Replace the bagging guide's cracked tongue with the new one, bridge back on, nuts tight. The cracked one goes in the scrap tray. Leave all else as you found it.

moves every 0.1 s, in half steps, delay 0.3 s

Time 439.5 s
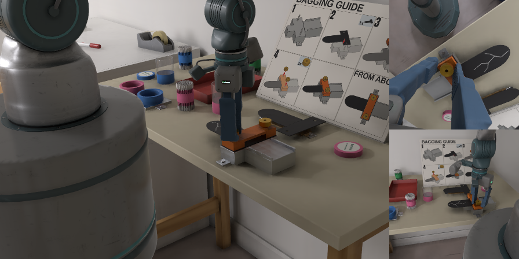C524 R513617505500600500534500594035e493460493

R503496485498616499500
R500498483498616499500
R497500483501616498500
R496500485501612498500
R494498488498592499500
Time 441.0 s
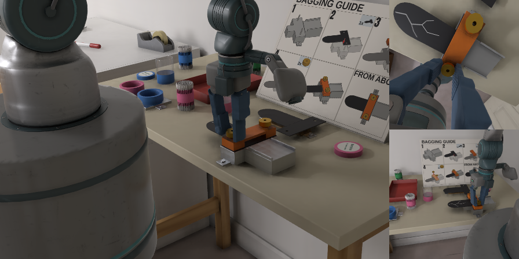C524 R515617499501600500574499432026e495460489

R502496511500394500500
R498496513502386501500
R495496514502384501500
R494496513502384501500
R489496512502384501500
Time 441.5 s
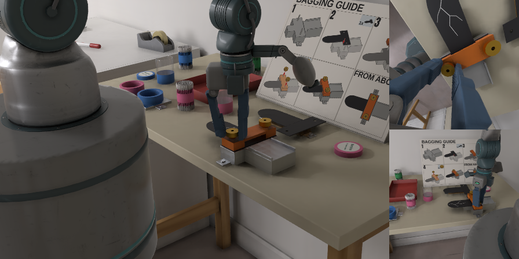C524 R516617501500600499600500496026e495460490

R487496508502384501500
R485496507501382503500
R483496503499382502500
R483494500499384502500
R482494497499384502500
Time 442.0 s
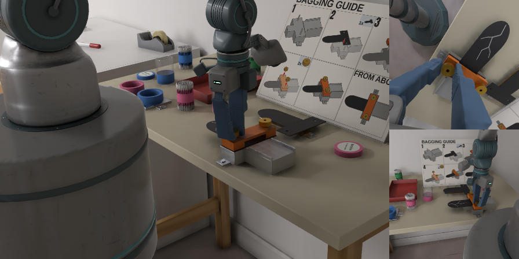C524 R514617505501600500549499587026e493460492

R485494494499384502500
R484494491497382501500
R486494488497382501500
R489494488497384501500
R493494485497384501500
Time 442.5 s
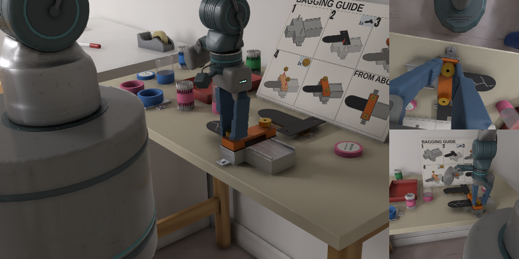C524 R511617505501600501444500583026e492459492

R494494484497382501500
R499494484497382501500
R501494484498384499500
R505494486498384499500
R506492487497382498500
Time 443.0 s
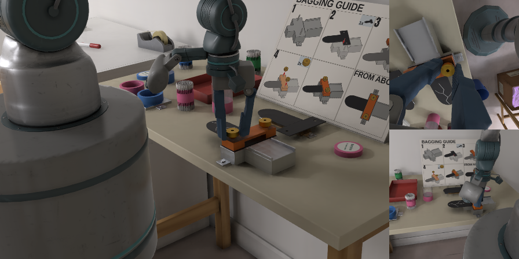C524 R509617502500600501401500487026e492459491

R510492490499382497500
R510492492498384499500
R511492495499388497500
R508492498499408497500
R506492499499434497500
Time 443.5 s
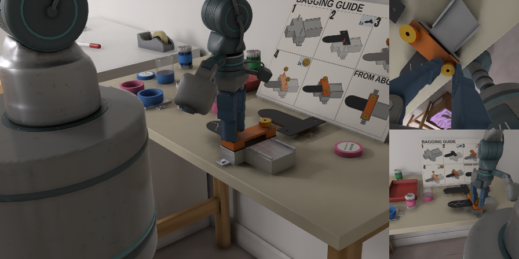C524 R511617499499600500467500406026e494459489

R503492499501464498500
hold
hold
hold
R498492499500502500510
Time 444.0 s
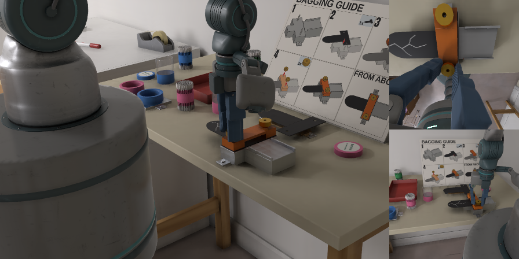C524 R513617499500600500530500405026e494459488

R498492499500502500509
hold
hold
R497500498501514498500
R495502497501536498500
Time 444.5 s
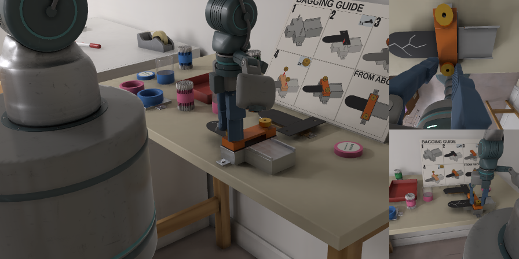C524 R513616498500600499530499405035e494459488

R491500496500564500500
R485500497500594500500
R483498500500610500500
R484498506502614501500
R486498510502616501500
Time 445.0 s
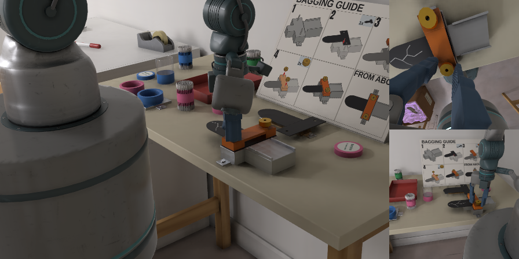C524 R512616498500600500494500400035e494459488

R486498513500616500500
R490498515500616500500
R493498514500616500500
R495498514502614501500
R500498514503614499500
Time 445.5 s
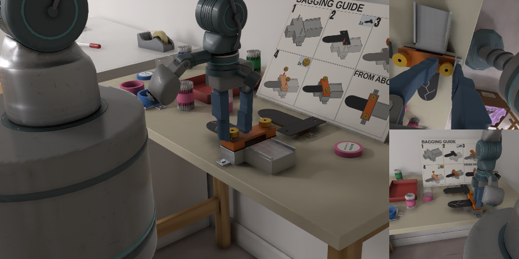C524 R509617500500600500409500458035e493459490

R505500511501602498500
R507498507500580500500
R505498503502550501480
R500498500502520501500
R498498499500504500500
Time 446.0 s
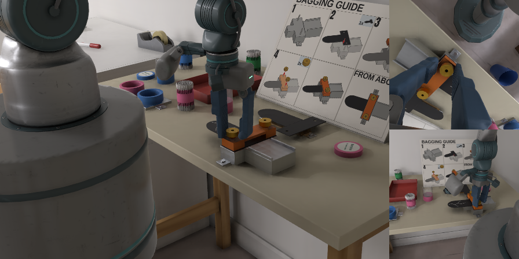C524 R509617504501600499417501555035e492459493

hold
hold
hold
R497498498501486498500
R495498497499464497500
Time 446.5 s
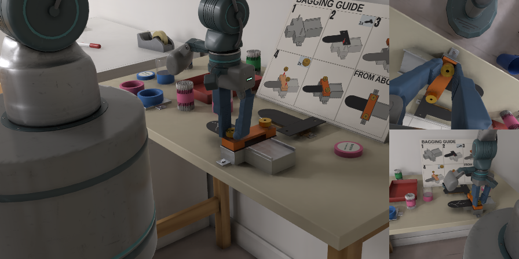C524 R510617504500600500426500568026e492459492

R495498494498434499500
R495496489500406500500
R496496488500390500500
R497496486498384499500
R499496487498384499500
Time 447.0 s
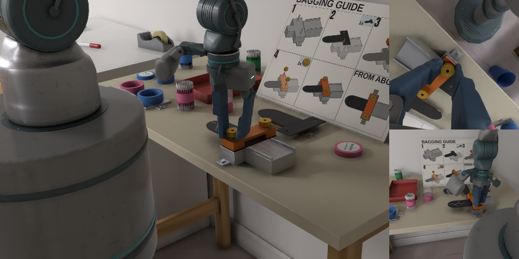C524 R509617503500600500407500537026e492459492

R504494488498384499500
R505494489498384499500
R507494490498384499500
R509494494499384497500
R509494497499384497500
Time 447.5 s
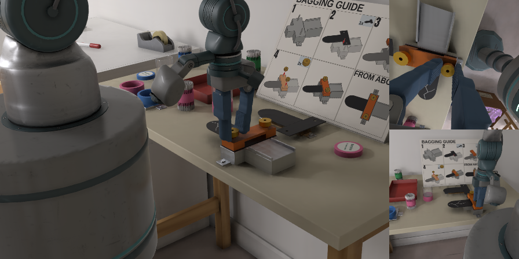C524 R510617500499600501424500436026e493459490

R508492498499398497500
R506492499499420497500
R503496499500450500500
R500498500500478500500
hold
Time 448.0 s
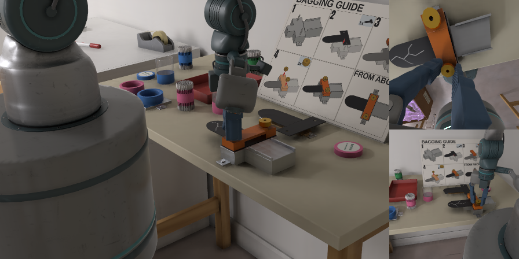C524 R513616499500600500514500401026e494459488

hold
R498494499500502500500
R498488499500508500500
R501482496500526500500
R506480492500548500500
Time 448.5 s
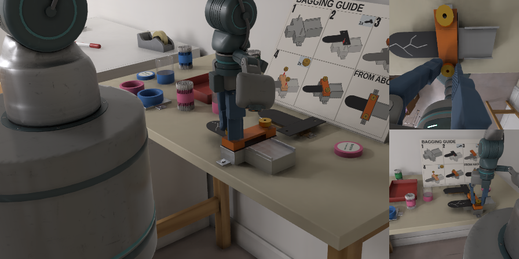C524 R513616499500600500530500405026e494459488

R515484481500574500500
R524488473500596500500
R530492467500604500500
R534496465500606500500
R536502462500606500500
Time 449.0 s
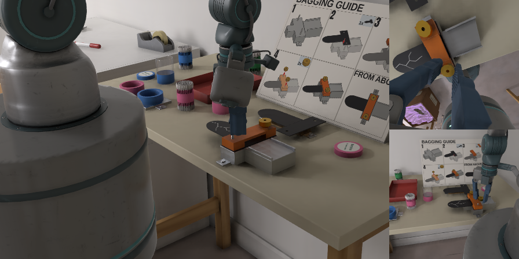C524 R516612496500600500485500401026e492456485

R537504460500608500500
R537508460500608500500
R534512461498606499500
R531516466498606499500
R528520470499606497500
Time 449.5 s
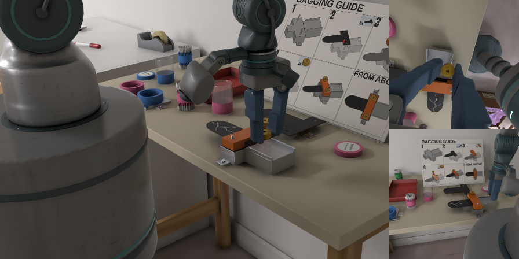C524 R526613486500600500408500461026e497457477

R523524474501606498500
R518528478501608498500
R513536485501608498500
R510540490498600499500
R505534493498580499500
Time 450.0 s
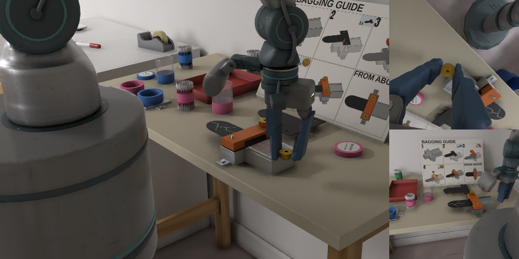C524 R534619477500600500418500557026e505463471

R499524497501558498500
R497516498501534498500
R498510499
R497504501
R497500501501502498510
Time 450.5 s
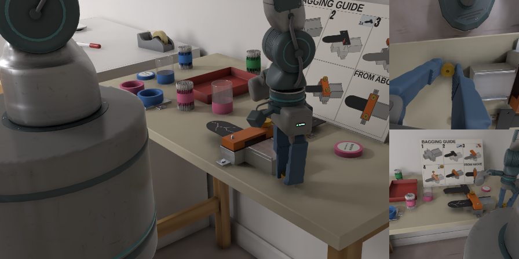C524 R536628475500600500479500598026e513471471

R497498501500502500509
R497498501500500500500
hold
hold
hold
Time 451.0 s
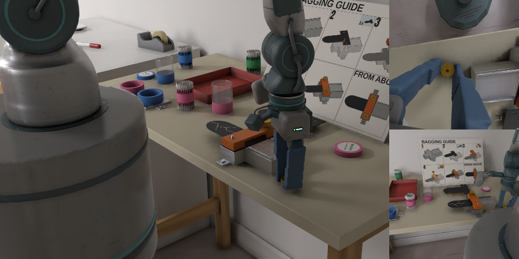C524 R536630475500600500482500598035e514472471

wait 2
R498486503
R497474505
R496474502500504500500
R497478501500512500500
R499470504500534500500
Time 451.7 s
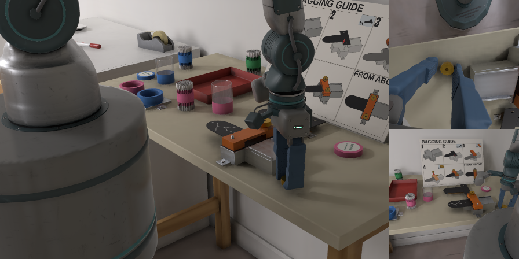C524 R536628475500600500482500598035e514472471

R496460512500558500500
R495452525500582500500
R494452540500600500504
R496456555500608500500
R495464567500610500500
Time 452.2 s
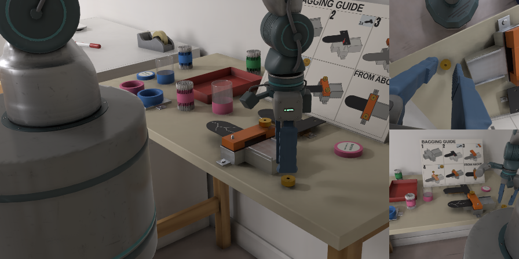C524 R536621477500600500507500600035e508465471

R493470573500608500500
R492476575501604498500
R492480575501604498500
R494484576500608500500
R495494567500606500500
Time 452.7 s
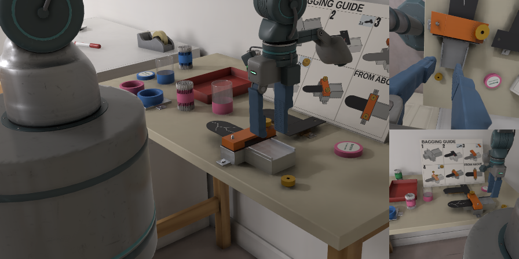C524 R535610494500600500591500541039e499459479

R496504555501598498500
R495510535503576499500
R496512517502548501500
R498508503500522500500
hold
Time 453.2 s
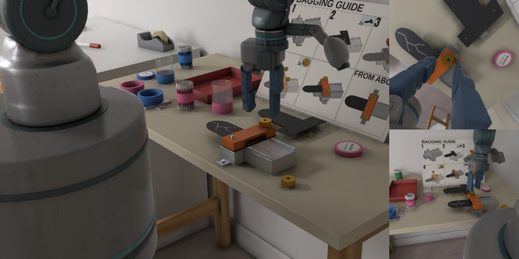C524 R534609512501600500586499449039e495460489

hold
hold
R498504499500500500496
R498514499
R498520499
R498522499
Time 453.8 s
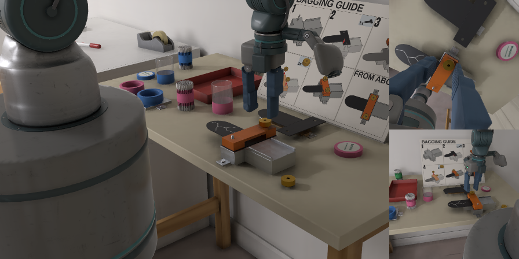C524 R534611513500600500578500437039e496461490

R498518499
R497514501
R497506501
R497502501500500500480
hold
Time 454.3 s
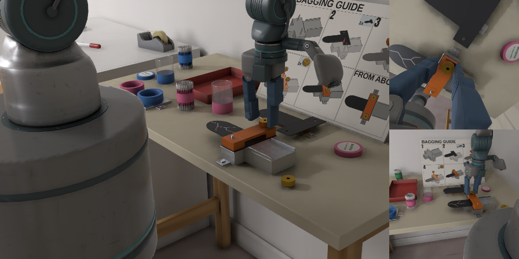C524 R534616513500600500578500437035e499465492

hold
hold
R498498499
hold
R498498499502498501500
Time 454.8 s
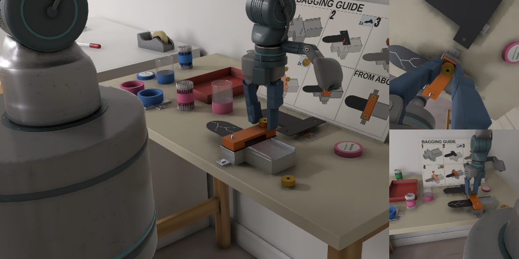C524 R534617513500600500577500437026e500466493

R499498502502488501500
R499498502502476501500
R499498504502462501500
R499498504502446501500
R500498507502420501500
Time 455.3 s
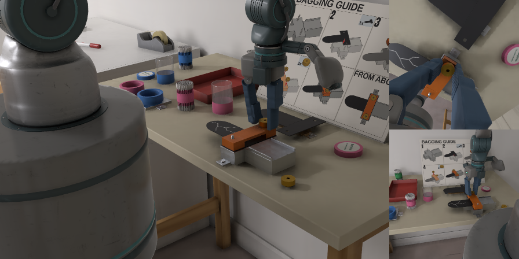C524 R534617513500600499581499442026e499466493

R499498512502398501500
R496498512500388500500
R494498513500386500500
R492498512502386501500
R489498509502386501500
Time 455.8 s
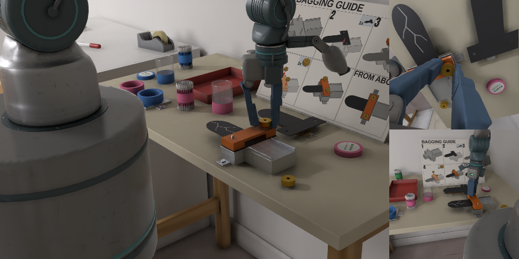C524 R534617515501600500600499509026e499466494

R487498508501386503500
R485498504499386502500
R484498501499386502500
R484498499499386502500
R485498497499386502500
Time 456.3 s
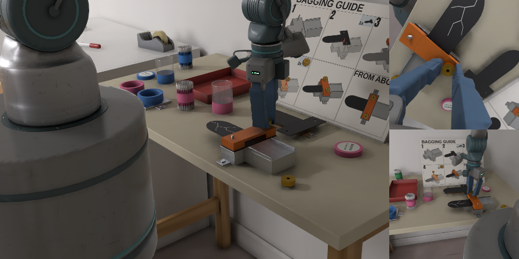C524 R533617518501600500539500592026e498466496

R485498494499386502500
R487498491497386501500
R488498489497386501500
R492498487497386501500
R493498485498386499500
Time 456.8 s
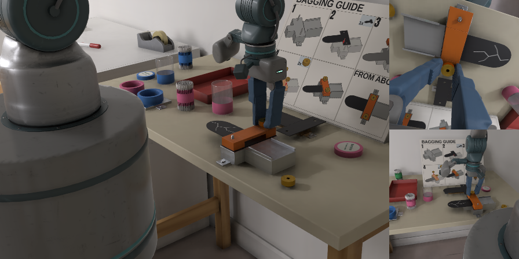C524 R529617518501600501437500578026e497465496

R496498485498386499500
R500498486498386499500
R502498487497384498500
R505498486497384498500
R507498490499386497500
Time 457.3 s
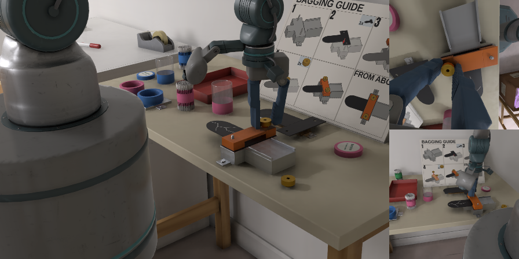C524 R528617515500600501402500482026e497465494

R508498491499386497500
R511498495499386497500
R509498497499390497500
R508498498499410497500
R506498499499436497500
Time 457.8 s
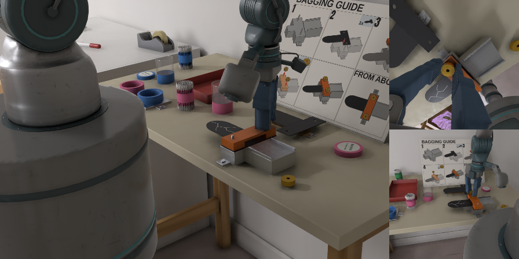C524 R530617512499600500470500404026e498465493

R503498499501466498500
R498498499501488498500
R498498499
hold
R498498499501502498510
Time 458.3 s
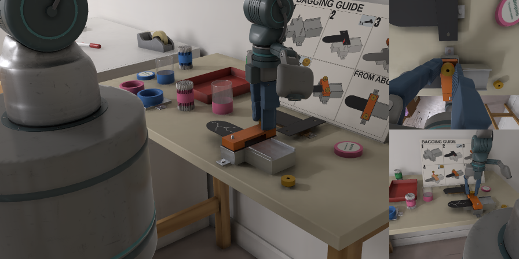C524 R532617512499600500531500405026e499465492

R498498499501502498509
hold
hold
R498498499500504500500
R495498497500524500500
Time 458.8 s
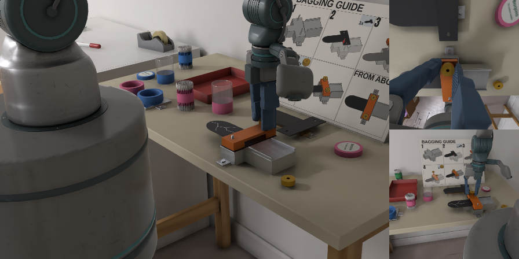C524 R532617512500600500531500405034e499465492

R493498495500550500500
R488496496500582500500
R484496501500606500500
R482498505500616500500
R483498507500618500500
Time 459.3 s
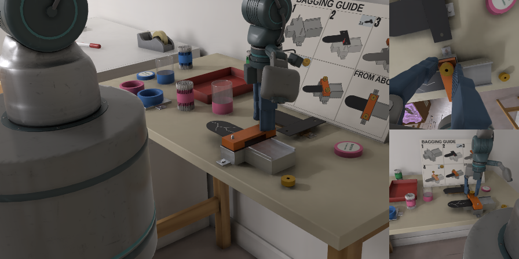C524 R531617511500600500505500400035e499465492

R486498510500616500500
R489498512502616501500
R493498514502618501500
R497498515500618500500
R499498516500616500500
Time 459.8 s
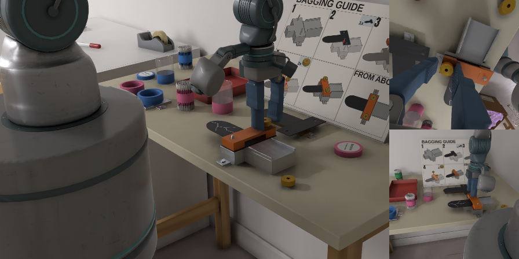C524 R528617513500600500414500449035e497464494

R500498514502616501500
R504496512503618499500
R509496511501618498500
R513498509500616500500
R513498506502616501500
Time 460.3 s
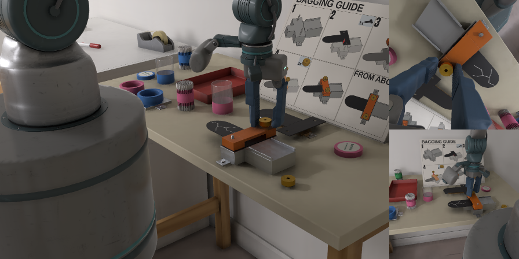C524 R528617517500600500416500554035e496465496

R513498502501616498500
R514498497501618498500
R513498495501618498500
R513498492500616500500
R510498490500616500500
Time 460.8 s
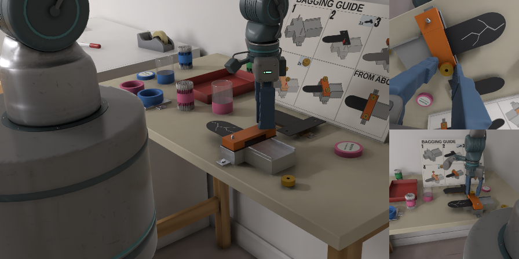C524 R531617519500600500511500599035e497466496

R508498488498616499500
R505496486498616499500
R501496484499616497500
R498498482501618498500
R494500484500614500500
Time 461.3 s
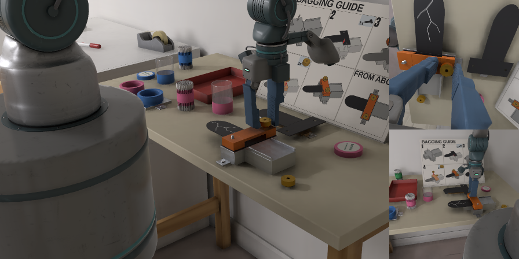C524 R535617517499600500594500535035e499467495

R491500489499592502500
R489498495498566499480
R494498498498534499500
R497498501500510500500
hold
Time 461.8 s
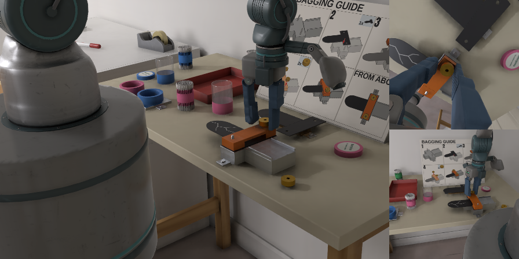C524 R534617513500600500581500441035e500466493

hold
R498496499
R498496499500496500500
R499496502500476500500
R501496506500448500500
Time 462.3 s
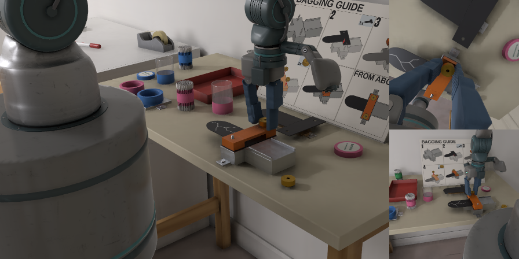C524 R534617513500600500575500434026e500466493

R502496508500418500500
R500496510500396500500
R498496513500386500500
R495496514500382500500
R492496512500382500500
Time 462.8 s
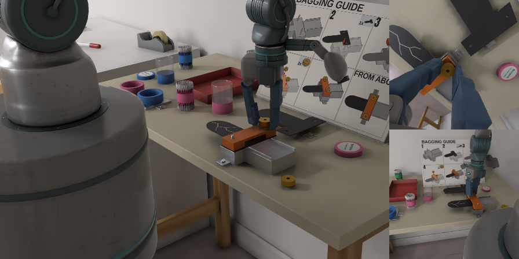C524 R534617514500600500597500475026e500466493

R490496510502384501500
R487496508502384501500
R485494507501384503500
R485494504499384502500
R483494500499384502500
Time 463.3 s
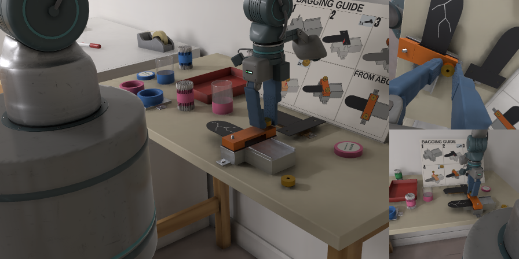C524 R534617517501600500574500568026e499466495

R482494497499382502500
R485494494499382502500
R486494493499384502500
R488494489497384501500
R489494488497384501500
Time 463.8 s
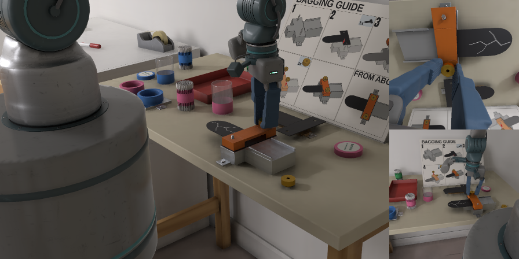C524 R530617518501600501462500592026e497466496

R493494485498382499500
R496494485498382499500
R499494484498384499500
R502492487497384498500
R505492486497382498500
